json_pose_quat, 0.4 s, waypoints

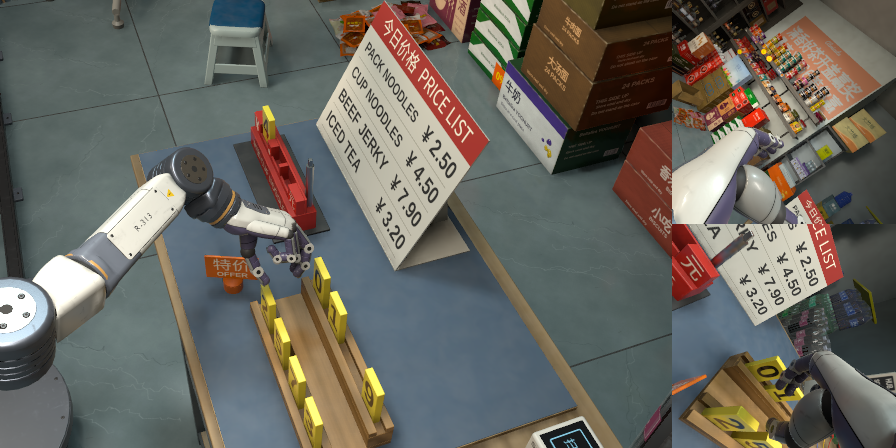R 520 -513 149, -3 -44 -90, 96 -26 10, 35, tips 15 22 125, 24 71 125, 6 72 125, -10 40 66, -22 39 60. L 512 87 386, 71 -70 12, -70 -71 -5, 96, tips 15 12 123, 21 -106 124, 4 -106 125, -13 -107 122, -28 -104 102. Camera 113 -1129 1069, 43 52 -74, 80 -59 5
{"right": {"position": [0.520, -0.513, 0.149], "rotation": [0.173, 0.779, 0.583, -0.149], "gripper": 0.035, "thumb": [0.015, 0.022, 0.125], "index": [0.024, 0.071, 0.125], "middle": [0.006, 0.072, 0.125], "ring": [-0.010, 0.040, 0.066], "little": [-0.022, 0.039, 0.060]}, "left": {"position": [0.512, 0.087, 0.386], "rotation": [0.267, 0.608, -0.268, 0.698], "gripper": 0.096, "thumb": [0.015, 0.012, 0.123], "index": [0.021, -0.106, 0.124], "middle": [0.004, -0.106, 0.125], "ring": [-0.013, -0.107, 0.122], "little": [-0.028, -0.104, 0.102]}}

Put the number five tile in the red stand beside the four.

{"right": {"position": [0.483, -0.575, 0.130], "rotation": [0.164, 0.787, 0.582, -0.122], "thumb": [0.015, 0.021, 0.125], "index": [0.024, 0.072, 0.125], "middle": [0.007, 0.071, 0.125], "ring": [-0.010, 0.040, 0.065], "little": [-0.021, 0.039, 0.060]}}
